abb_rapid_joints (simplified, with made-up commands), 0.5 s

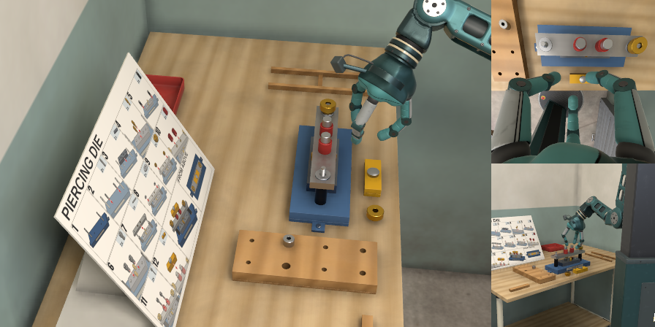R joints -15 6 100 42 -85 99, 440 179 960, 21 10 -97, 10 -99 -8, 47, tips 0 -32 152, 28 16 152, -27 16 152. Torso joints 845. Base. Camera -131 1168 1849, 49 -57 -66, -75 -66 0
MoveAbsJ [-15.0,5.5,99.9,41.8,-85.2,99.1], v10, fine, tool0;
g_MoveTo 46.6;
Set_thumb [0.0,-31.6,152.4];
Set_index [27.6,15.9,152.1];
Set_middle [-27.1,15.6,152.4];
Set_torso [844.8];
Set_base [0.0,0.0,0.0];

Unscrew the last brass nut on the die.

MoveAbsJ [-16.8,12.4,97.9,13.7,-69.1,154.1], v300, fine, tool0;
Set_thumb [0.0,-31.1,152.7];
Set_index [27.7,15.9,152.1];
Set_middle [-27.3,16.0,152.5];
